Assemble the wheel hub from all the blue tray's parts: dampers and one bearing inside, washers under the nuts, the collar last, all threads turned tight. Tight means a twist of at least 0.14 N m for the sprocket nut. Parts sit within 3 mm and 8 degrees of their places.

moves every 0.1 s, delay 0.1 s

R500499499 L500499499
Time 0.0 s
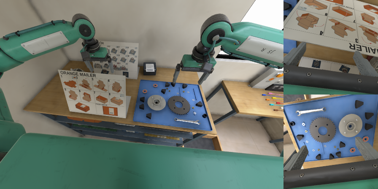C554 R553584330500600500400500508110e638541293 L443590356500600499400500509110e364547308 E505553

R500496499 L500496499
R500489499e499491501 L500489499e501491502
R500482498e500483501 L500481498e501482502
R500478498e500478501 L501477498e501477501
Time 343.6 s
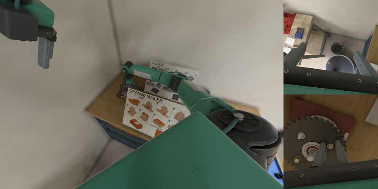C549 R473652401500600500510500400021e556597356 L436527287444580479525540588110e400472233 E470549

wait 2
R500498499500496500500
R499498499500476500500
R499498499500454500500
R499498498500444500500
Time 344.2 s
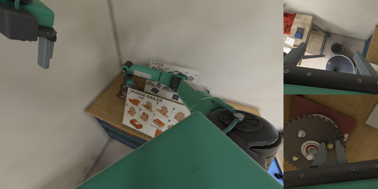C549 R473652401500600500524500403021e556596356 L435527287444580479525540588110e400472233 E470549

R500498498500441500500
R500499499499441500500
R500499500499442500500
R500499499500441500500
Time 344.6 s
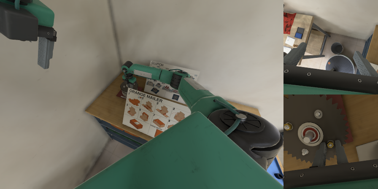C549 R473652401500600500589500454021e556592358 L435527287444580479525540588110e400472233 E470549

R501498498500441500500
R500498498500441500500
R500499499500441500500
R500499499500441500500
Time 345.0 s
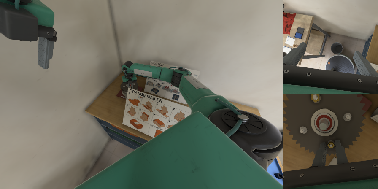C549 R473652401500600500592500538021e557589359 L436527287444580479525541588110e400472233 E470549

R500498499500442500500
R499498498500441500500
R500499498500441499500
R500499499500441500500
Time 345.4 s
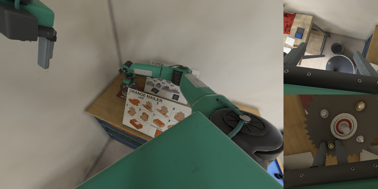C549 R473652401500600500519500598021e557585360 L435527287444580479525540588110e400472233 E470549

R500499499499441500500
R500499499499441500500
R500499498500441500500
R500498498500441500500
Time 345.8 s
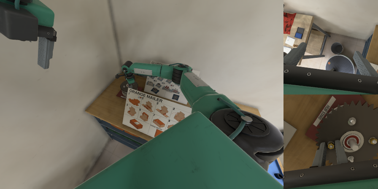C549 R473652401500600500437500578021e557583361 L436527287444580479525540588110e400472233 E470549

R500498499500440499500
R500499499500442500500
R500499498500441500500
R500499499500441500500
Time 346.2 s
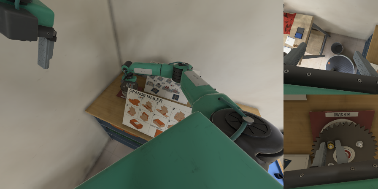C549 R473652401500600500401500512021e557582361 L436527287444580479525540588110e400472233 E470549

R500498499500446499500
R500498499500465499500
hold
R500499498500498500500
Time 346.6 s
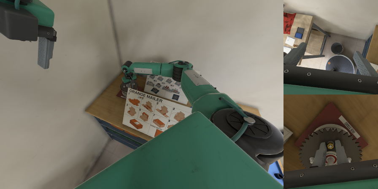C549 R473652401500600500418500443021e556580361 L435527287444580479525540588110e400472233 E470549

hold
R500499499500500500488
R500499499
hold
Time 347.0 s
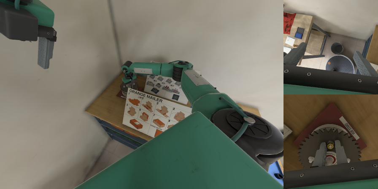C549 R473652401500600500419500442013e557580361 L436527287444580479525540588110e400472233 E470549

hold
R499499498500504500496
R499499498500524500500
R499499498500546501500
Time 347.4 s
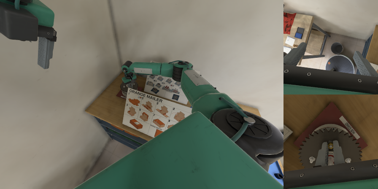C549 R473652401500600500415500447012e556580361 L435527287444580479525541588110e400472233 E470549

R500499498501557501500
R500499498501559500500
R500499498500559500500
R500499498500559500500
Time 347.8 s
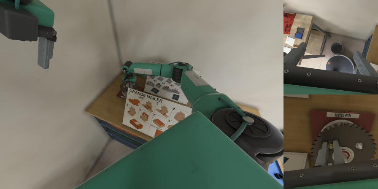C549 R473652401500600500404500526012e557582361 L436527287444580479525541588110e400472233 E470549

R500499498500559500500
R500499498501558501500
R500499498501559500500
R500499498500557500500
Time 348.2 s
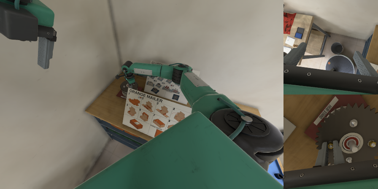C549 R473652401500600500458500591012e557584360 L436527287444580479525541588110e400472233 E470549

R500499498500543500500
R500499498500528500500
R500499498500521500500
R501499498500519500500
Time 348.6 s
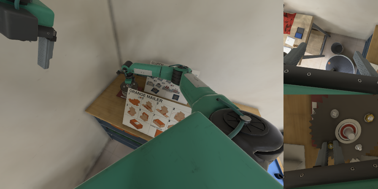C549 R473652401500600500514500599012e557586360 L436527287444580479525540588110e400472233 E470549

R501499498500519500500
R500499497501522500500
R500499497501536500500
R500499497500550500500
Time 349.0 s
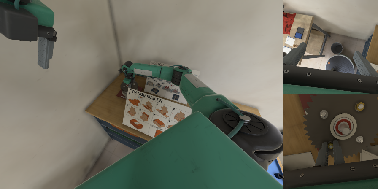C549 R473652401500600500554500584012e557587359 L436527287444580479525541588110e400472233 E470549

R500499497500557500500
R500499497500558500500
R500499497500558500500
R500499497500559500500
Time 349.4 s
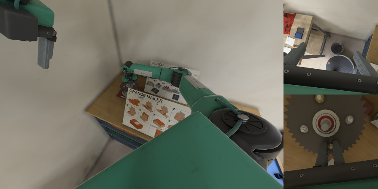C549 R473652401500600500597500525012e557589359 L436527287444580479525541588110e400472233 E470549

R500499497500559500500
R500499497500558500500
R499499497501558500500
R499499497501559500500
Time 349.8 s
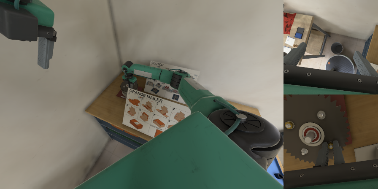C549 R473652401500600500582500443012e556592357 L436527287444580479525541588110e400472233 E470549

R499499497500559501500
R499499497500555501500
R499499498500535500500
R499499498500513500500
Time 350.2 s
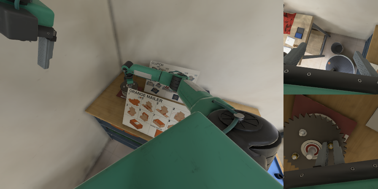C549 R473652401500600500512500401012e556596356 L436527287444580479525541588110e400472233 E470549

hold
hold
R499499498500500500510
R499499498500500500509
hold
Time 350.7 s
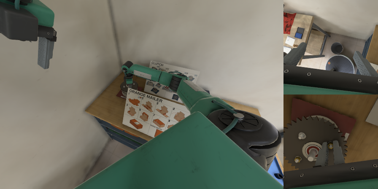C549 R473652401500600500510500401019e555597356 L435527287444580479525541588110e400472233 E470549

hold
hold
hold
R500498499500496500500
R500498498500476500500
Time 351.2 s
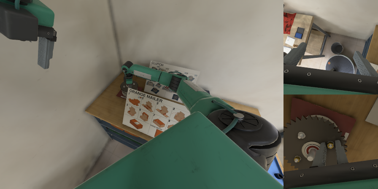C549 R473652401500600500512500401021e555597356 L435527287444580479525541588110e400472233 E470549

R500499498500454500500
R500499499500443500500
R500498499500441500500
R500499499499441500500
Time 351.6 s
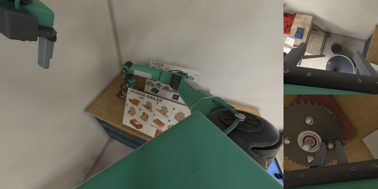C549 R473652401500600500570500429021e556594357 L435527287444580479525540588110e400472233 E470549

R500499499500441500500
R500498499500441500500
R500498498500441500500
R500499499500441500500
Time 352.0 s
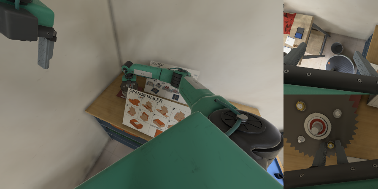C549 R473652401500600500598500519021e557590359 L435527287444580479525540588110e400472233 E470549

R500499499500442500500
R500499499500441500500
R500498498500441500500
R500498498500441499500
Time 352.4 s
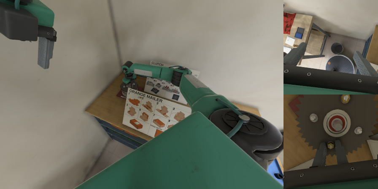C549 R473652401500600500550500587021e557587359 L435527287444580479525540588110e400472233 E470549

R500499498500440499500
R500499499499441500500
R500499499499442500500
R500498499500441500500
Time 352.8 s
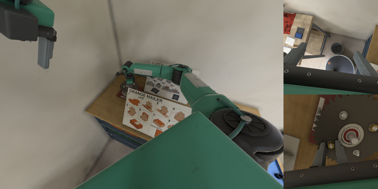C549 R473653401500600500475500597021e557585360 L436527287444580479525540588110e400472233 E470549

R500499498500440500500
R500498499500441500500
R500499499500441500500
R500499499500442500500
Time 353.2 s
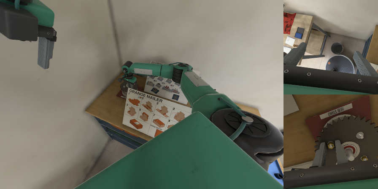C549 R473652401500600500410500543021e557583361 L436527287444580479525540588110e400472233 E470549

R500499498500441499500
R500498498500441499500
R500498499499445500500
R500499499500465500500
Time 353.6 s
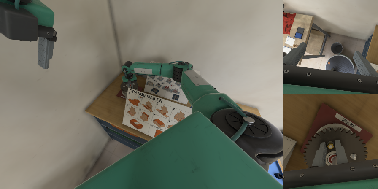C549 R473652401500600500409500459021e557581361 L436527287444580479525540588110e400472233 E470549

R500499499500487500500
hold
hold
R500499498500500500488
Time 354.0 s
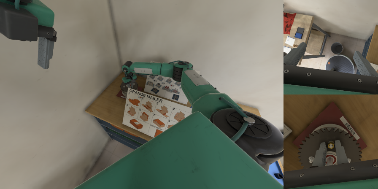C549 R473652401500600500419500441021e557580361 L436527287444580479525540588110e400472233 E470549

hold
hold
hold
R500499498500505500500
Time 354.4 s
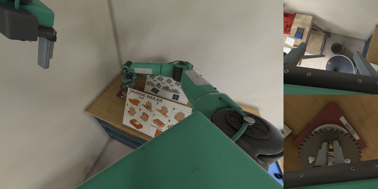C549 R473652401500600500419500441012e557580361 L436527287444580479525540588110e400472233 E470549

R500499498501525500496
R500499498501546500500
R500499498500556500500
R500499498500558500500
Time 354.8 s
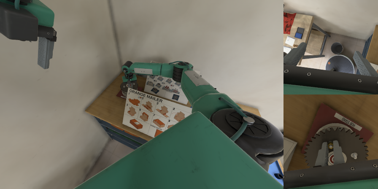C549 R473653401500600500400500493012e557581361 L436527287444580479525541588110e400472233 E470549

R500499498500559500500
R500499498500560500500
R500499498500560500500
R500499498501558500500
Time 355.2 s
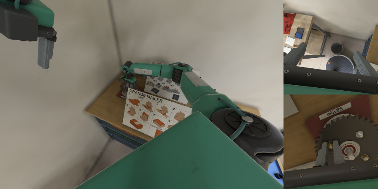C549 R473653401500600500431500573012e557584360 L436527287444580479525541588110e400472233 E470549

R500499498501559500500
R500499498501559500500
R500499498500559500500
R500499498500559501500
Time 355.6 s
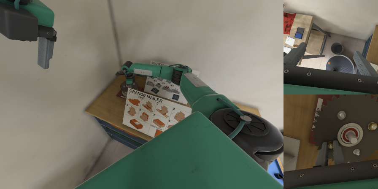C549 R473653401500600500500500600012e557585360 L436527287444580479525541588110e400472233 E470549

R500499498501559500500
R500499497501558500500
R500499497501559500500
R500499497500559500500
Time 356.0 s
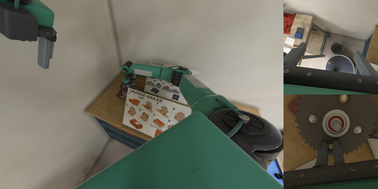C549 R473653401500600500583500555012e557589359 L436527287444580479525541588110e400472233 E470549

R499499497500559500500
R499499497500560500500
R499499497500559500500
R499499497500558501500
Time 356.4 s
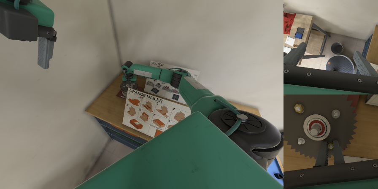C549 R473653401500600500598500481012e556591358 L436527287444580479525541588110e400472233 E470549

R499499497501559501500
R499499497501559500500
R499499497500558500500
R498499497500555501500
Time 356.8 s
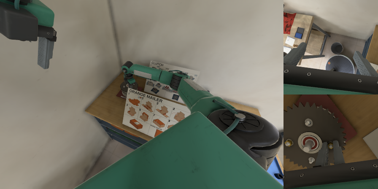C549 R473653401500600500540500408012e556595356 L436527287444580479525541588110e400472233 E470549

R498499497500535501500
R498499497500512500500
R498499497500502500500
hold
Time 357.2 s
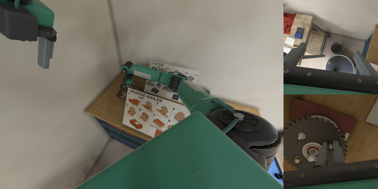C549 R473653401500600500509500400012e555597356 L436527287444580479525541588110e400472233 E470549

hold
R500499498500500500500
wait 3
R500499499500500500500
hold
hold
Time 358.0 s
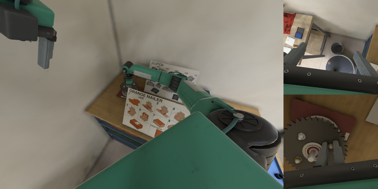C549 R473653401500600500508500400012e556597356 L436527287444580479525540588110e400472233 E470549

hold
R500499498500500500510
R500499498500499500509
R499499498
R498498498500499500500
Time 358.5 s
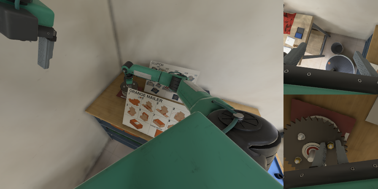C549 R473653401500600500508500400022e556597356 L435527287444580479525540588110e400472233 E470549

hold
R500498498500485500500
R500499498500461500500
R500499499500446500500
